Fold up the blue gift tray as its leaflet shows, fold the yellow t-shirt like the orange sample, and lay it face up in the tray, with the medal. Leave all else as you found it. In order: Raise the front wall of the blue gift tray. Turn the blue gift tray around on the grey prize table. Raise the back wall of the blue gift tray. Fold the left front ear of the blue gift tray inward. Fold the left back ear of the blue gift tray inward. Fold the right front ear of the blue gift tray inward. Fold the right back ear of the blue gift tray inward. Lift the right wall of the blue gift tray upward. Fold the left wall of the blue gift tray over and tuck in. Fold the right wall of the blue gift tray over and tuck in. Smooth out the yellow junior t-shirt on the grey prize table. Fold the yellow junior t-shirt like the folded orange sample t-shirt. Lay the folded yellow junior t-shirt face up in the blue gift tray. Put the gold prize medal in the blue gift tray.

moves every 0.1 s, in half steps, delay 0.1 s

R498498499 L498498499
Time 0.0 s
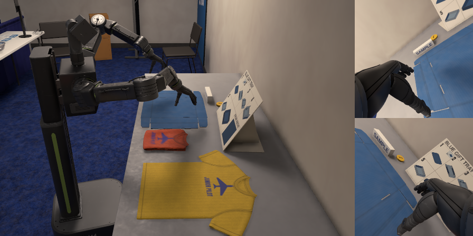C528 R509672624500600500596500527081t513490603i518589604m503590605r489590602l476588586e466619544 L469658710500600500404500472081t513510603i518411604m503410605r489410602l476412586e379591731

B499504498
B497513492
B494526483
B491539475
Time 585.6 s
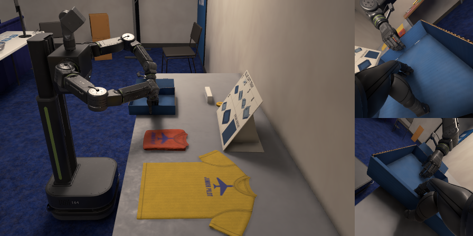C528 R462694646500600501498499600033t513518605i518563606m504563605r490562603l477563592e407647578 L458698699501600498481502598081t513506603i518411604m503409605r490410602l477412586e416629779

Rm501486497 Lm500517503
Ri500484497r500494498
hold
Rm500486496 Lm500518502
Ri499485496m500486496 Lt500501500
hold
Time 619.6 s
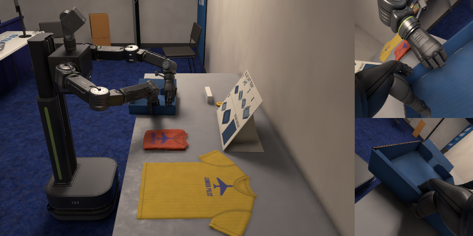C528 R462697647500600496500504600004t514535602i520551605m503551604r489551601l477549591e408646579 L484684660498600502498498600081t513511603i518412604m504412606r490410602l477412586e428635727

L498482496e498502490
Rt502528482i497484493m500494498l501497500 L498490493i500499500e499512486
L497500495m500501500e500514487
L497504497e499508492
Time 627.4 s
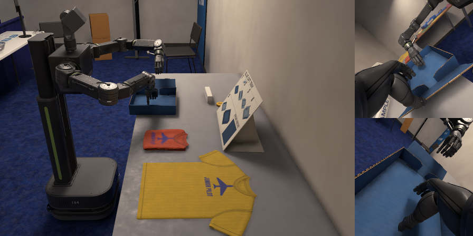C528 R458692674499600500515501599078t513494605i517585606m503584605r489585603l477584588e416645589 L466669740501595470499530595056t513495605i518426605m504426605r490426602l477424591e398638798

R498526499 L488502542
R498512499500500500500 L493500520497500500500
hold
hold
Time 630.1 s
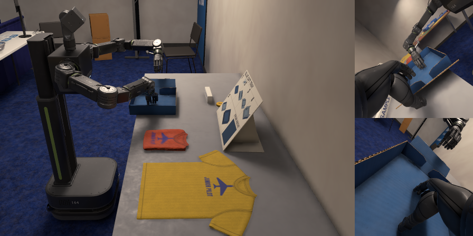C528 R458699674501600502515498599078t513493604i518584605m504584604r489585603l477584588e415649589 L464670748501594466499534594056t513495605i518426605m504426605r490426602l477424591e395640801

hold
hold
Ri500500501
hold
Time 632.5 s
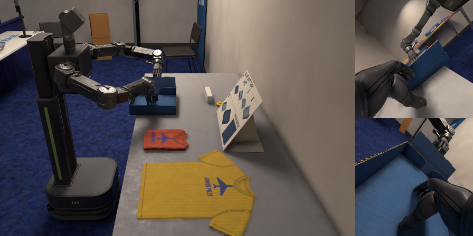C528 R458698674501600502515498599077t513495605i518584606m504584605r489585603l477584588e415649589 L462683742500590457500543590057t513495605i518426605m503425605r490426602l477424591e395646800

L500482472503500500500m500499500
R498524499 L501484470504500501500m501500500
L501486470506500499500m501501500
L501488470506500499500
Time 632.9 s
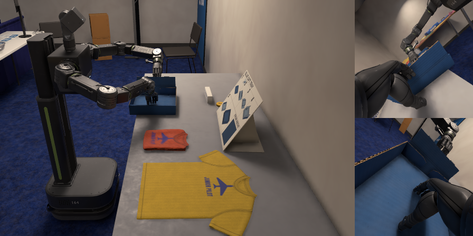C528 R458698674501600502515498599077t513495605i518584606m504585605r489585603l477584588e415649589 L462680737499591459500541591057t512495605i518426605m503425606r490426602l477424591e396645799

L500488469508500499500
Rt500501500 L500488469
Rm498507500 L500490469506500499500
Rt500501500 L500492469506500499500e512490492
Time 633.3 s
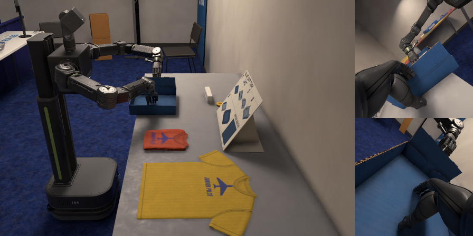C528 R458698674501600502515498599077t513495605i518584606m504584605r489585603l477584588e415649589 L462678733500593463500537593056t513495605i518426605m503426606r490426602l477424591e398644798

L500494469m500499500e516486490
L501496477504500501500e512492492
Rm498508501 Le507498495
L501500496
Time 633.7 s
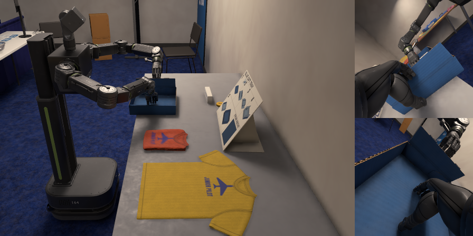C528 R458698674501600502515498599078t513494604i518584606m503584605r489585603l477584588e415649589 L462677727500594466500534594056t513495605i518426605m504427606r490426602l477424591e400642797

Rt500501500
Ri500500499
L501500498m500498499
Rt500501501 L501500493
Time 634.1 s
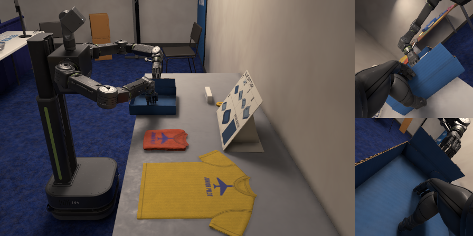C528 R458698674501600502515498599078t513494604i518584605m503584605r489585603l477584588e415649589 L462677727500594466500534594056t513495605i518426605m504428605r490426602l477424591e400642797

Ri500501500 L500498487503500500500
L500498482506502499500m500497500
L501498480508502499500m500496500
L501500477508500499500
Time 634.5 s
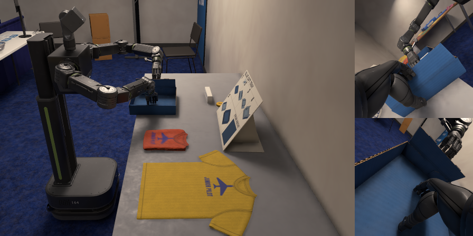C528 R458698674501600502515498599078t513494605i518585605m503584605r489585603l477584588e415649589 L462677725500595468500532595055t513495605i518426605m503428605r490426602l477424591e401642796

Rm498509501 L501500477511500499500m500495501
L501502477511500499500
L501504477511500499500
L501506477510500500500m499495500
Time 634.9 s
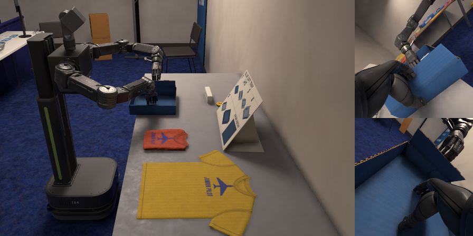C528 R458698674501600502515498599078t512494605i518585605m503584605r489585603l477584588e415649589 L462677722500596474500526596055t513495605i518428605m504427605r490426602l477424591e402641795

Rm499509501 L501506477510500500500
Li500496500
Rm499510501 L500504490m500494500
Li500494500e501494498
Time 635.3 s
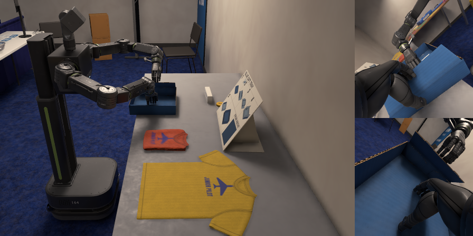C528 R458698674501600502515498599078t513494605i518585605m503584605r489585603l477584588e415649589 L462677720500598478500522598054t513495605i518430606m503427605r490426602l477424591e404640793

hold
Li500494499
Rm498510501 L501504496i500493499
L502508491m500496501
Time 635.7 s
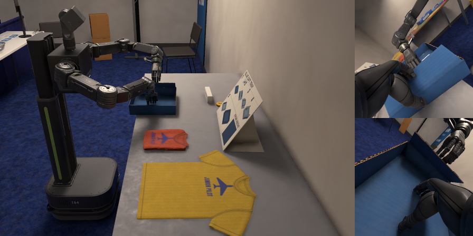C528 R458698674501600503515497599078t513494605i518585605m504584605r489585603l477584588e415648589 L462677719500598478500522598056t513495605i518428605m503426605r490426602l477424591e405639793

Rt501500500 L502514486502500501500
L500518482i500494500
L500520482
Rm498511500 L498522483503502500500
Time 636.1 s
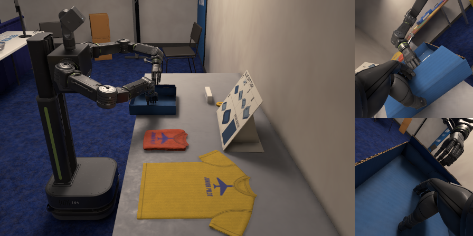C528 R458698674501600503515497599078t513494605i518585605m504584606r489585603l477584588e415648589 L462679717500598479500521598057t513495605i518425605m503425605r490426602l477424591e405639792

L500524484m500497500
L500524487
L500526490i500499500
Rm498511499 L501528493i500503500
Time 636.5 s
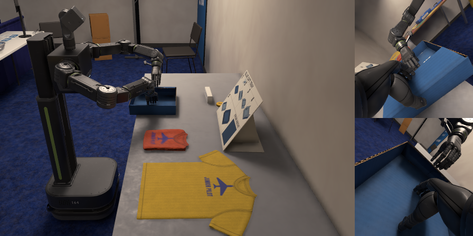C528 R458698674501600503515497599078t513495605i518585605m504585606r489585603l477584588e415648589 L462682715500598480501520598058t513495605i518422605m503426605r490426602l477424591e406641791

Rt500499499 L501528493i500504500
L501528496504500501500i500504500m500497501
L501528496507500501500
Rt500499500 L501528498510500500500
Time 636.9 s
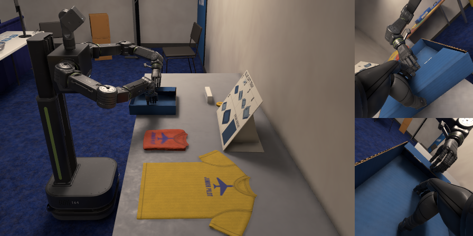C528 R458698674501600502515498599078t513494604i518585605m504585605r489585603l477584588e415648589 L462687714500598481501519598058t513495605i518426605m503424605r490426602l477424591e407642790

L500528500510500500500m500500501
L502526504513500500500
L501524506513500500500m500502500
L502518507510500500500
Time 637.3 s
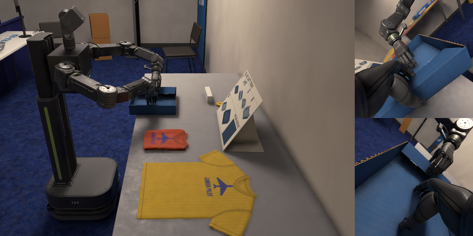C528 R458698674501600502515498599078t513494604i518585605m504585605r489585603l477584588e415648589 L462690714500599486501514599058t513495605i518426605m503423606r490426602l477424591e408643789

L501514506507500501500m500503500
Lm500503500
Rm497510500 Lm500504500
Li500501501m500505500
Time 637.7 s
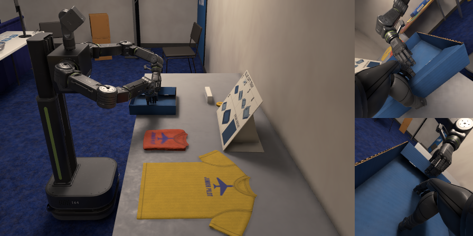C528 R458698674501600502515498599078t513495604i518585605m503585605r489585603l477584588e415648589 L462691715500599490501510599058t513495605i518426605m503423605r490426602l477424591e408642788

Rt500498500 Lt500499500m500501500r500502500l500502500
L502510504503498500500t500493500i500501500m501500500r500508500l500508500
Rm498509500 L502514504504498501500t500489500i500499500r500512500l500512500
L502518504507498501500t500489500r500502500l500511500e501494498
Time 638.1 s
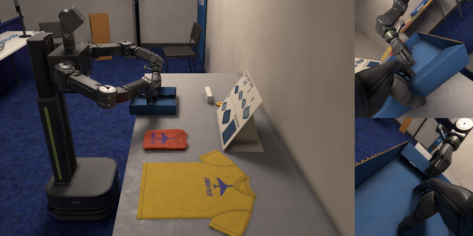C528 R458698674501600502515498599078t512494605i518585605m503585605r489585603l477584588e415648589 L462692715500600490500510599055t513491605i518425605m504424605r490429602l477430592e408642788

L502518504507500501500t500500499i500502500m500501500l500496500e503494497
L502518504507500501500t500496499i500507500m499504500r500501500l500494500e503496497
Rt501498499 L500518503507500501500r500501500e504500495
L500518503507500501500i500506500m500504500e504500495
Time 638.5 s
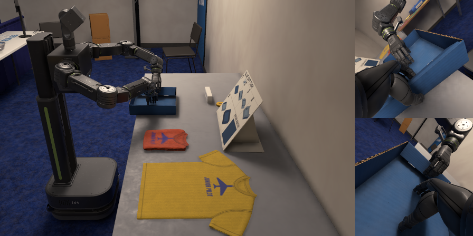C528 R458698674501600502515498599078t512494605i518585605m503585605r489585603l477584588e415648589 L462694715500600493500507600046t513485604i518427605m503425605r490429602l477431592e409642788

L502516501507500501500t500497500i500505500m500503500r500501500l500501500e504498495
Rt501498500 L502516501507500501500e504498495
L502514501507500501500i500504500e504496495
L500512503507500501500r500501500
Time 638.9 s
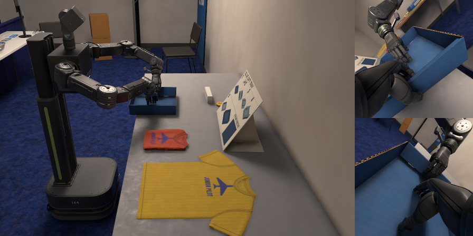C528 R458698674501600502515498599079t513494604i518585605m503585605r489585603l477584588e415648589 L462696715500600497500503600040t513481604i518429605m503428605r490430602l477431592e410641787

L500510503507500501500
hold
L502508504r500501500
hold
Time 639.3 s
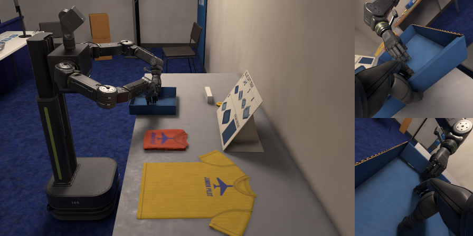C528 R458698674501600502515497599079t513494605i518585605m503585605r489585603l477584588e415648589 L462697715500600500500500600039t513481604i518430605m503428605r490430602l477431592e411641786

hold
Lt500496500i500506500m500504500l500502500
Rm498508500 Ll500503500
L501502506t500499500i500505500l500502500
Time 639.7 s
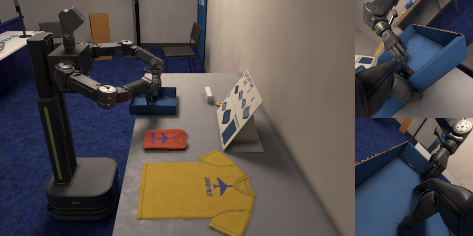C528 R458698674501600502515497599079t513494605i518585605m503585605r489585603l477584588e415648589 L462697715500600500500500600037t513480604i518431605m503430605r490431602l477432592e411641786

L501498508t500506500i500502500m500502500l500498500
L500498513t500510500i500501500l500496500
L502500517i500501500
L500504516
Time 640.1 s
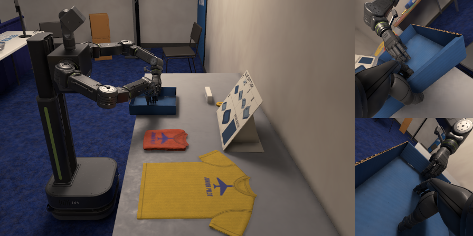C528 R458698674501600502515498599079t513494605i518585605m503585605r489585603l477584588e415648589 L462696716500600500500500600046t513487604i518429605m503429606r490431602l476430592e410641787

L501504511i500503500
Rt500499500 Lm500504499
Li500504500m500505499
Rm498508501 Li500505500r500502500
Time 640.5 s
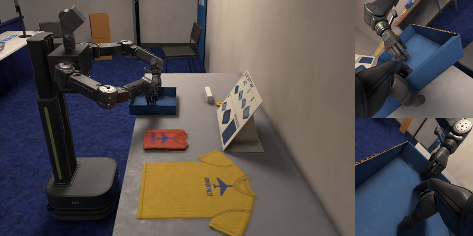C528 R458698674501600502515498599079t513494605i518585605m503585605r489585603l477584588e415648589 L462697717500600500500500600048t513489604i518429605m503429606r490430602l477430592e410641787

Lt500498500i500501500m500502499r500501500l500502500
L500502503t500495500m500501500r499500500l500504500
L502502501i500499500m501500500r500499500l500504500
Rm498507501 L501502498501498498500t500496500m500501500l500504500
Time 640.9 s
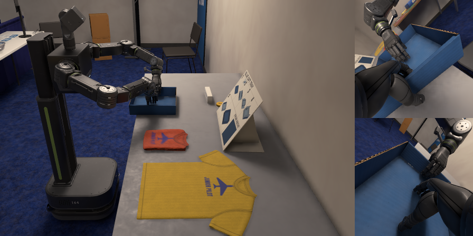C528 R458698674501600502515498599079t513494605i518585605m503585605r489585603l477584588e415648589 L462697717500600500500500600046t513487604i518429605m503429605r489430602l476433592e410641787

L501504498t500496500m500501500l500504500
L501504498m500501500l500504500
L501506498t500497500l500501500
L501504498497500500500t500497500l501499500
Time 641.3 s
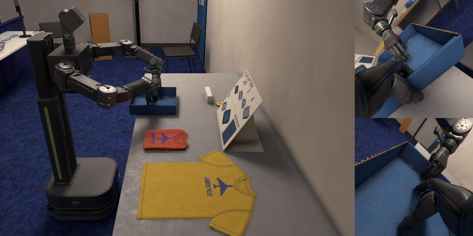C528 R458698674501600502515497599079t513494604i518585605m503585605r489585603l477584588e415648589 L462697716501600501500499600042t513482604i518428605m504428605r490429602l476437592e410641787

Rt500500499 L500504500496500502500
L500502503493500502500t500497500
L501502506492500501500
L502502507490500500500t500498500
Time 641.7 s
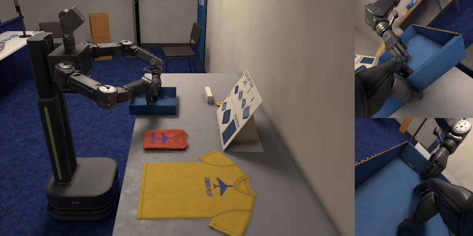C528 R458698674501600502515497599080t513493603i518585605m503585605r489585603l477584588e415648589 L462697716500600497500503600039t513479604i518428605m504428605r490429602l477435592e409642787

Rt500501501 L501502508487500500500t500498500m500501500l500499500
L501500511487500500500t500498500i499500500m500501500
L501500511487500500500t500498500i499500500m500501500
Rt500501500 L502500510489500501500t499498500i500501500m500501500r500501500l500499500
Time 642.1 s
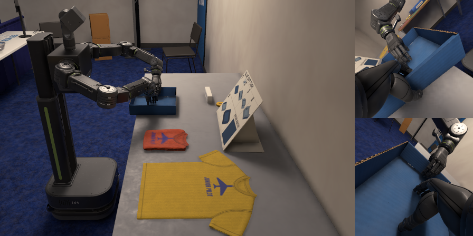C528 R458698674501600502515498599079t513493604i518585605m503585605r489585603l477584588e415648589 L462697716501600491500509600038t513477604i517427605m504427605r490428602l477434592e408643788

Rt500501500 L501502508489500501500t499498500i501500500m500501500r500501500
L502502510489500501500t500498500m500501500r500501500
L501502508489498501500m500500499r500501500
Rt500502501 L502500507490498500500t500499500r500501500l499500500
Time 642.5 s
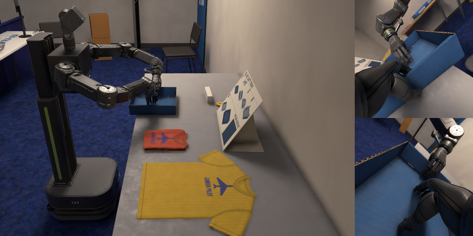C528 R458698674501600502515498599079t513493604i518585605m503585605r489585603l477584588e415648589 L462697717500599483500517599037t513474604i518426605m504425605r490427602l477432592e406646790

L501500506493500499500t500499500r500501500
L502500504494500501500r500501500
Rm497506501 L502502504497500500500r500500499l500501500
Lt500502500r500501500l501498500
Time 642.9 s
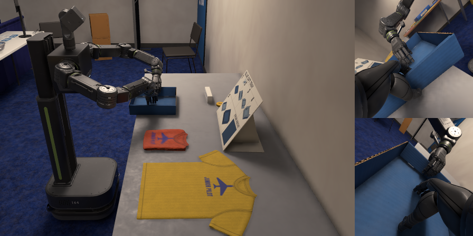C528 R458698674501600502515497599079t513494605i518585605m503585605r489585603l477584588e415648589 L462696717500598480500520598036t513474604i518425605m504425605r489426602l476431592e405647790

Lt501490496i499508500m500504500r500502500
R500524500 Lt503477490i499516499m500508500r500504500l500499500
Lt504468483i499523498m500512499r500506500l500502500
Lt504473485r500506500
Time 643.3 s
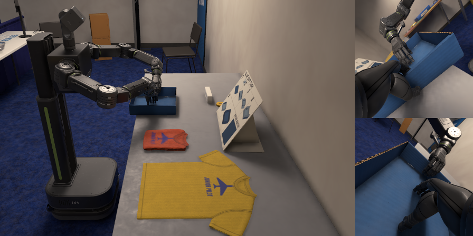C528 R458698674501600502515497599079t512494604i518585605m503585605r489585603l477584588e415648589 L462697718500598480500520598022t513466601i518432605m504431605r489430602l477430592e405647791

Lt504473485i500519496m500509498r500506500l500502500
Rt501502500 Li500519496m500509498r500505500l500503500
Lt504473484m500510498r500505499
Rt501503500 L501498498497500500500t504472484i499519496l500502500
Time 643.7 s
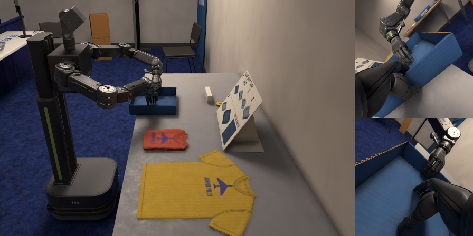C528 R458698674501600503515497599079t513493604i518585605m503584605r489585603l477584588e415648589 L462697718500598480500520598019t513465602i518434605m503433605r489433602l477433592e405647791

Rt501503501m498507502 L501498498494500501500m500508499r500505499l500502500
Rt501504501 L501496498494500501500i499518496l500502500
L501496498493500502500
L501496498492500501500
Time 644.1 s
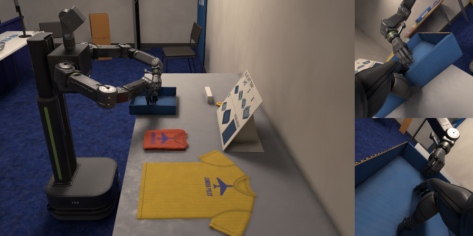C528 R458698674501600503515497599079t513493604i518585605m504584606r489585603l477584588e415648589 L462697718500597478500522597018t513465602i517435605m503434605r489434602l477435592e405648791

L501496498492500501500
Rt500504501 L501496498493500499500
Rm497507500 L500496500493500499500
L502496501492500501500
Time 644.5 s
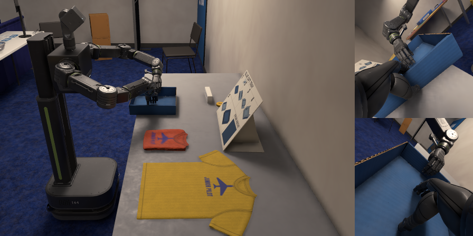C528 R458698674501600503515497599079t513493604i518585605m504585606r489585603l477584588e415648589 L462697718500597474500526597018t513465602i517435605m503434605r489434602l477435592e404649791

L502496501490500500500
L502496501490500500500
Rt500505502m497507501 L500496503
L500496503492498501500
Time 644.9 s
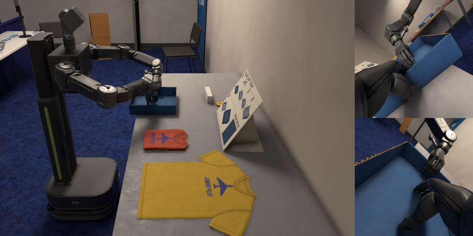C528 R458698674501600502515498599079t513494604i518585605m504585605r489585603l477584588e415648589 L462697718500595469501531595018t513465602i517435605m503434605r489434602l477435592e403651792

L500496503492498501500
hold
Rt500504501
hold
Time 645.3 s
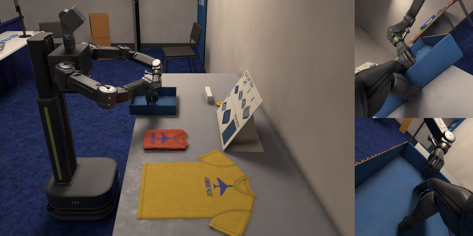C528 R458698674501600502515498599078t513494605i518585605m504585605r489585603l477584588e415648589 L462696718500594466500534594018t513465602i517435605m503434605r489434602l477434592e403651792

hold
Rm497506501
hold
Lt503473484m500508497r501504500l499502500
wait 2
L500498503
L502498504
Lt504471483i500519495m501509497l501504500
Rt500503500m498504501 L502498504
Rm498502501 L500498503
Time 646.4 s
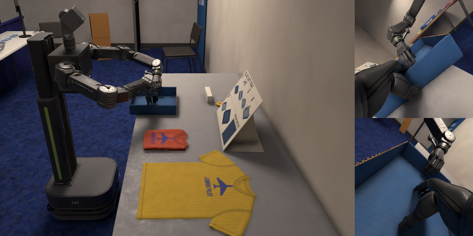C528 R459698674501600502515498599079t512495605i518585605m502588605r489585603l477584588e415648589 L462696719500594466500534594017t513465602i518435605m503434605r490434602l477435591e403651792

Rt501503501i500498501m500500501 L499500504
Rt501508502i500495502m501496501
Ri500495501 L501500506
Rt500509502i500495501 L499500507
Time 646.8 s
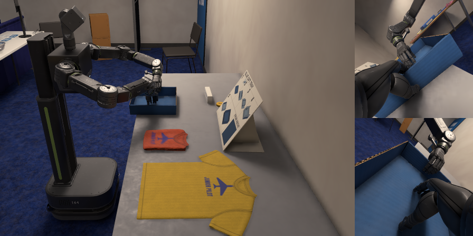C528 R459698674501600501515498599078t512495605i518583606m503588604r489585603l477584588e415648589 L462697719500594466500534594017t513464602i518435605m504434605r490434602l477435591e403652792

Rt500514502i500494501m500494501
R496524499 L499500507t503473484m500510497r500505499
Rt500512502 L501502508
Ri500495501
